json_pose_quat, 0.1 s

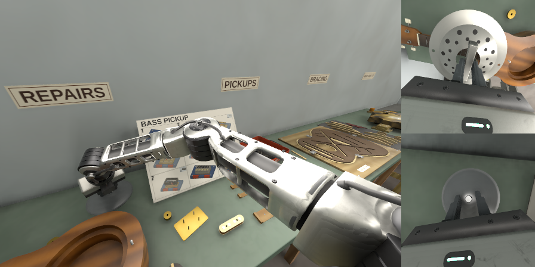R 595 50 33, 46 10 -88, 22 -98 0, 33. L 377 316 171, 0 0 -100, -12 -99 0, 17. Base. Camera 117 -49 440, 75 -48 -45, -54 -84 0
{"right": {"position": [0.595, 0.050, 0.033], "rotation": [0.024, -0.964, -0.106, -0.242], "gripper": 0.033}, "left": {"position": [0.377, 0.316, 0.171], "rotation": [0.000, -0.998, 0.062, -0.001], "gripper": 0.017}, "base": [0.000, 0.000, 0.000]}

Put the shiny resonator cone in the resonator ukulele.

{"right": {"position": [0.594, 0.050, 0.034], "gripper": 0.012}, "left": {"position": [0.377, 0.316, 0.172], "gripper": 0.000}}
